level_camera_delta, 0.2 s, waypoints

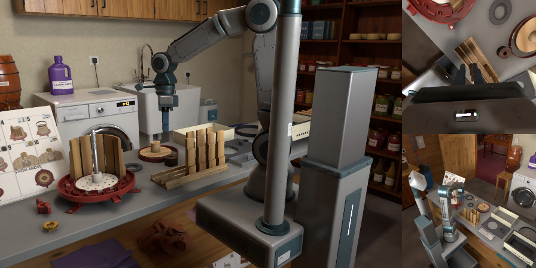R -122 301 1095, -1 100 0, -15 0 99, 16. Base. Camera 1265, 0 28 96, 100 -1 0

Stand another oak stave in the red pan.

R551511517500463499500 B500500500
